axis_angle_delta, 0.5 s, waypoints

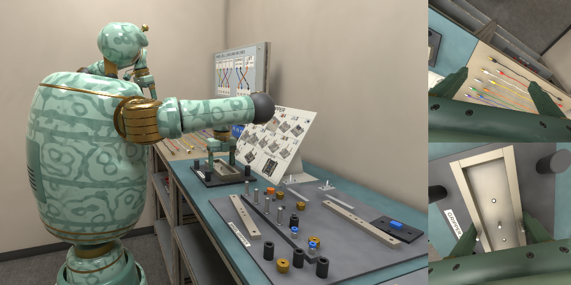R 481 -98 32, 0 1 -100, 94 -34 0, 76. L 379 299 273, 21 0 -98, 0 100 0, 110. Base. Camera -214 -864 388, 63 74 -24, 76 -65 0

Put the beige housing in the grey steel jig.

right position: 0.0 0.0 0.0; rotation: 0.95 0.09 -0.30 0.1; gripper: 9.1
left position: 0.0 0.0 0.0
